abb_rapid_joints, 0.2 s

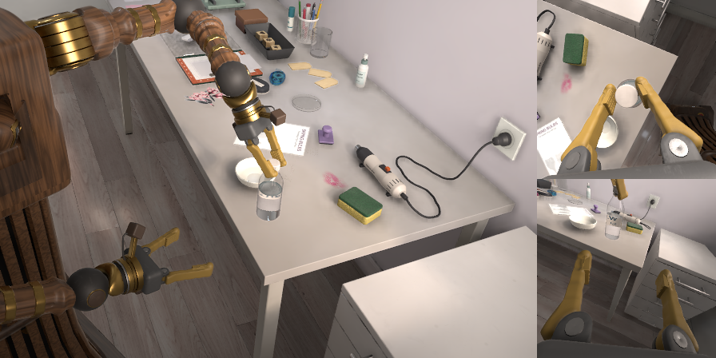R joints 68 7 74 80 56 -11 13, 438 217 99, 13 98 -18, 99 -13 0, 100. L joints 115 96 60 123 60 64 50, 422 476 169, 51 14 -85, 26 -97 -1, 29. Torso joints 377. Camera 989 -260 865, -49 62 -62, 74 67 8
T_ROB_R: MoveAbsJ [68.2,7.4,74.4,80.2,56.1,-11.0,12.9], vmax, fine, tool0;
T_ROB_R: g_MoveTo 100.0;
T_ROB_L: MoveAbsJ [115.4,95.6,59.6,123.4,60.4,64.1,49.9], vmax, fine, tool0;
T_ROB_L: g_MoveTo 28.6;
Set_torso [377.4];

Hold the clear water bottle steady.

T_ROB_L: MoveAbsJ [114.8,88.5,57.8,128.3,59.1,62.1,54.5], vmax, fine, tool0;
T_ROB_L: g_MoveTo 24.1;
